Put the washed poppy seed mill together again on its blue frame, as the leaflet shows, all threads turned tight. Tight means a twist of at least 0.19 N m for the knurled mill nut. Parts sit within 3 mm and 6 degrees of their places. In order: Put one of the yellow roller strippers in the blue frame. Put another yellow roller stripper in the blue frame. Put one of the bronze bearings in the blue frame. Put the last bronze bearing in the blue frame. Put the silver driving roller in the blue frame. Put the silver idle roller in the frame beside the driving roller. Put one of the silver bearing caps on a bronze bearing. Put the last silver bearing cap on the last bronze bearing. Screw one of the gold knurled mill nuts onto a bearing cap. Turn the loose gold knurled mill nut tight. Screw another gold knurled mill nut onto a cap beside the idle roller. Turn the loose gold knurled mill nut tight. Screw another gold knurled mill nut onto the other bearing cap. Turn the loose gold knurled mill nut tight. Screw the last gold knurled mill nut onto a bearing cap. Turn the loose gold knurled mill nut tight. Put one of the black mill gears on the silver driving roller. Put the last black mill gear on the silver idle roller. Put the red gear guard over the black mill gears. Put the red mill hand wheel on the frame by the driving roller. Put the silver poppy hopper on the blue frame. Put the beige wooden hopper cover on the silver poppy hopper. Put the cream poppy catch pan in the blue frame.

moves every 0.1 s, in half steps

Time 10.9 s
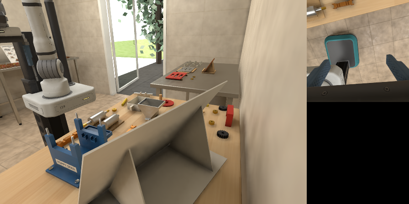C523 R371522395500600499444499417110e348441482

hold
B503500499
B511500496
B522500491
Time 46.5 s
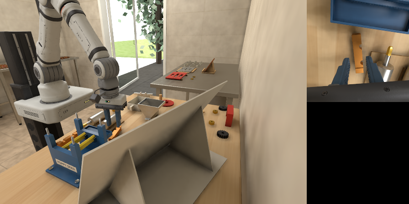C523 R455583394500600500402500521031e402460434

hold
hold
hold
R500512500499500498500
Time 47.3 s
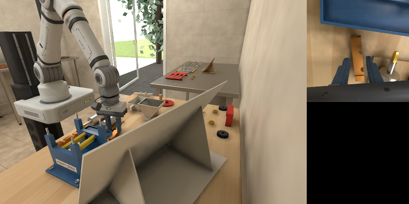C523 R455591394500600500402500521031e405463431

R500528500
hold
R498504501
hold
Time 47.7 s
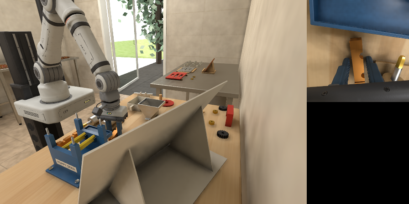C523 R455594394501600500402501521031e407465430

R500500500500500500469
hold
hold
hold
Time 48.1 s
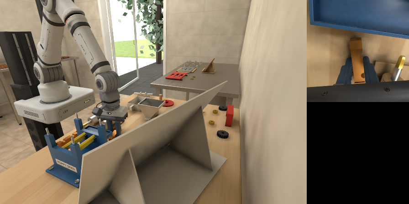C523 R455594394501600500402501521020e407465430

hold
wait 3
R500480500
R508460502
R539448505500492500500
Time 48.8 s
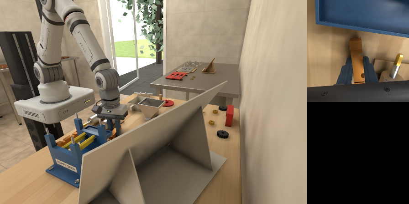C523 R456591394501600500402501521020e406464431

R573454509500486500500
R601476512500480500500
R604500513500480500500
R574524511500486500500
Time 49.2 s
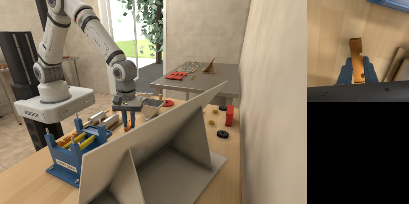C523 R473585396500600500400500509020e413468433

R539536505
R510526501501498497500
hold
hold
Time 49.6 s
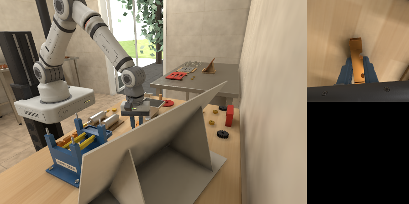C523 R478591396501600500400501506020e417472432

hold
hold
R500508500
R500516500499498503500
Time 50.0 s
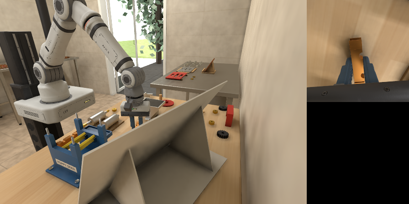C523 R478592396501600500400501506020e418472432

R500522500
R501518502
R498510501
R498506501
